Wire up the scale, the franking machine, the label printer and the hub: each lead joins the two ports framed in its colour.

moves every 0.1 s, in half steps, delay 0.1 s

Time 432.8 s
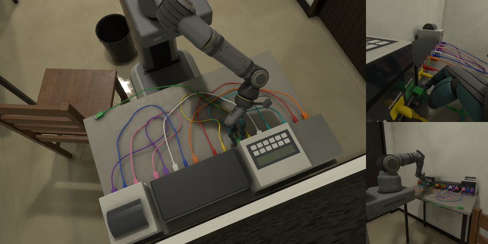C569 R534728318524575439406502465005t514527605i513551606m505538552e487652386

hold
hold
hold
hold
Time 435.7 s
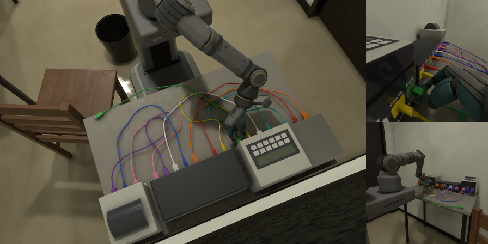C569 R535728318527575439407503463005t513527604i513551606m505538552e486652386

R499498496500502500500t503517494i503483493
R497502493t503520493i504480492
R499504494t503523491i504477490
R503504494t504526489i505475488
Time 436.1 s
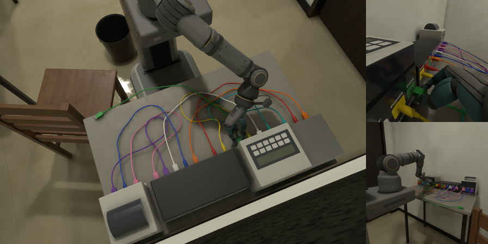C569 R535728317526575439407503464004t513527604i513551606m505538552e486652386

R507502497500502500500t505528487i506472486
R507498497t505529486i505471485
R503498494i506471485
hold
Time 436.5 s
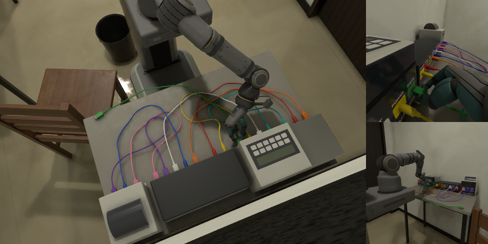C569 R535728317525575439406503465004t513528604i513551606m505538552e487653386

hold
hold
R498502498500498500500
R498502500500494500500
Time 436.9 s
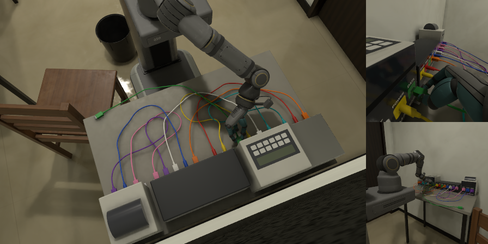C569 R535728317525575439406503465004t513528604i513551606m505538552e487653386

R498502500500490500500
R500502498500488500500
R501502496500490500500
R503502496500492500500
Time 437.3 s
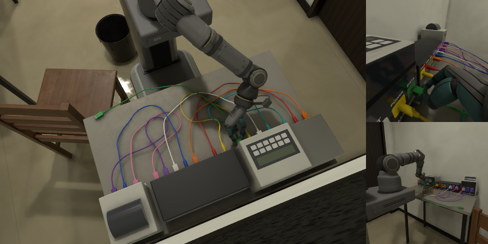C569 R535728317528575440408502461004t513528604i513551606m505538552e486652386

R503500494
R503498492
R503498492500500500500
R503500490
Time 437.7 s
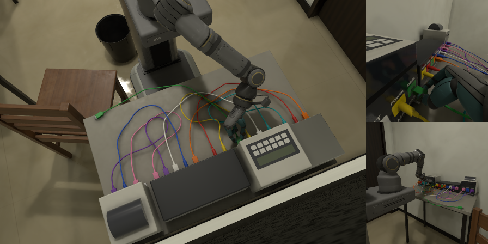C569 R535728317529575441409502458004t514528604i513551606m505538552e485651385

R503502492500504500500
R503502492
hold
hold
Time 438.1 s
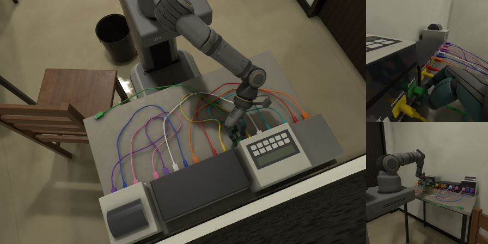C569 R535728317528575440409502460003t513528604i513551606m505538552e486652386

R503502492498502498500
R503504494
R505506495
R505506493500500500500
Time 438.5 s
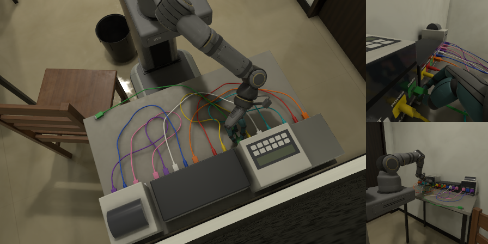C569 R535728317528575440408502461003t512528604i513551606m505538552e486652386

hold
R501504490500502500500
R499502490
R499500490
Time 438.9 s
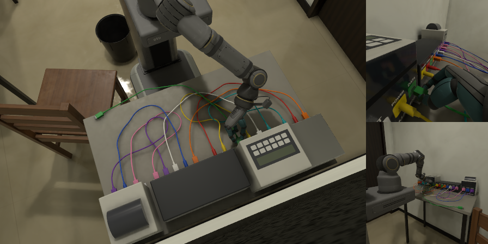C569 R535729317527575439408502462003t512528604i513551606m505538552e487653386

R501498490
R503498490t507528487
hold
hold
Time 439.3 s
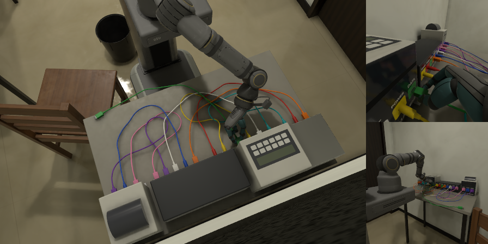C569 R535728316527575439408502462003t511528604i513551606m505538552e487653386

R505502493
Rt509528487
hold
hold
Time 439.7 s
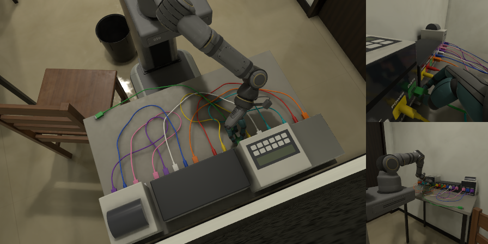C569 R535728317527575439408502462003t511528604i513551606m505538552e487653386

hold
R508502489500508500500t509532483i508467481
R512502488500516500500t509537478i509463476
R514502484500518500500t510538477i510462475
